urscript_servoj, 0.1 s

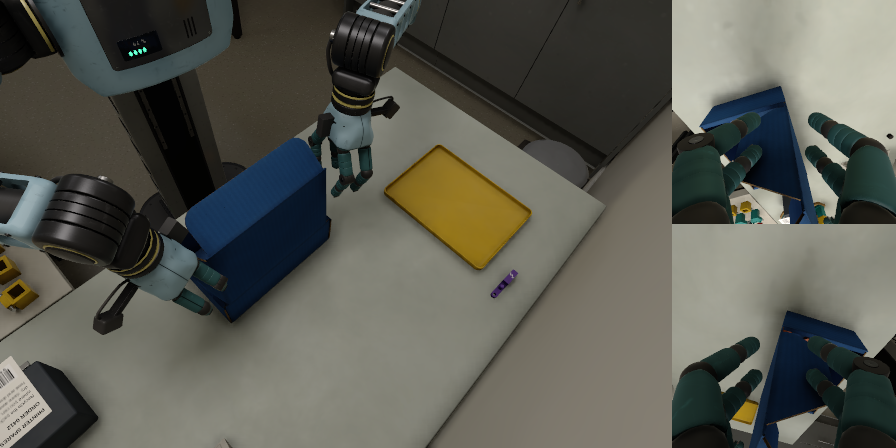R joints 98 44 -87 84 -77 88 17, 545 -180 183, 4 22 -97, -91 -40 -13, 44, tips 19 -30 131, 19 30 131, -19 31 131, -19 -30 131. L joints 89 38 -75 97 -88 91 51, 505 102 183, 10 -21 -97, 98 -13 13, 44, tips 19 30 131, 19 -30 131, -19 -31 131, -19 30 131. Torso joints 612. Base. Camera 820 -186 739, -37 35 -86, 61 79 6
servoj([1.7062, 0.7605, -1.5216, 1.4649, -1.3479, 1.5374, 0.2936]) # right
rq_move(154) # right
set_thumb([0.019, -0.030, 0.131]) # right
set_index([0.019, 0.030, 0.131]) # right
set_middle([-0.019, 0.031, 0.131]) # right
set_ring([-0.019, -0.030, 0.131]) # right
servoj([1.5480, 0.6676, -1.3033, 1.6948, -1.5415, 1.5910, 0.8840]) # left
rq_move(155) # left
set_thumb([0.019, 0.030, 0.131]) # left
set_index([0.019, -0.030, 0.131]) # left
set_middle([-0.019, -0.031, 0.131]) # left
set_ring([-0.019, 0.030, 0.131]) # left
set_torso([0.612])
set_base([0.000, 0.000, 0.0000])

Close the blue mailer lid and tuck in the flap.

servoj([1.6873, 0.8493, -1.5102, 1.6372, -1.3753, 1.4499, 0.3637]) # right
rq_move(155) # right
set_middle([-0.019, 0.030, 0.131]) # right
servoj([1.5292, 0.6997, -1.3056, 1.8245, -1.5988, 1.5287, 0.9587]) # left
set_middle([-0.019, -0.030, 0.130]) # left
set_base([0.000, 0.000, 0.0001])
